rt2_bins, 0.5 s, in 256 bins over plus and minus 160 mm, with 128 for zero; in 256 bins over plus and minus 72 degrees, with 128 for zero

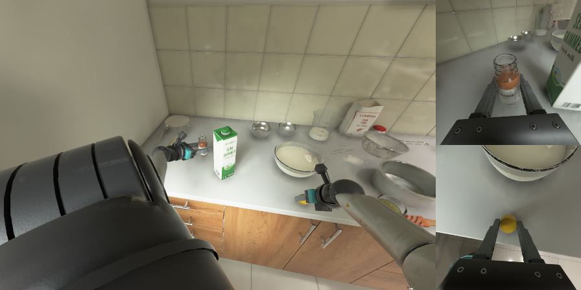R 526 175 923, 32 39 -86, 78 -63 0, 38. L 362 602 970, 94 12 -32, 12 -99 0, 42. Camera 58 70 1462, 45 64 -62, 82 -57 0

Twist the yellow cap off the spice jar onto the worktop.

0 128 128 128 128 128 128 165 183 164 126 128 128 150 152
